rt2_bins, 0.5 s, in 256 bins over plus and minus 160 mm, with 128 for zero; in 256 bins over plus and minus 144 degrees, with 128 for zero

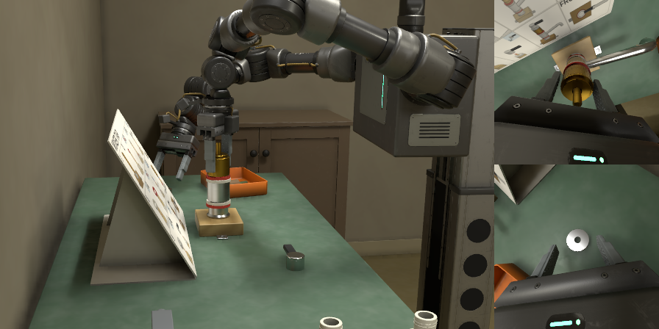R 647 -222 870, 33 53 -79, 85 -52 0, 72. L 520 111 973, 0 0 -100, -55 -84 0, 60. Base. Camera 591 1472 1281, -10 -97 -22, -100 10 1

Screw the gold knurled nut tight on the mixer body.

0 128 128 128 128 128 128 87 128 127 129 128 128 184 116 128 128 128
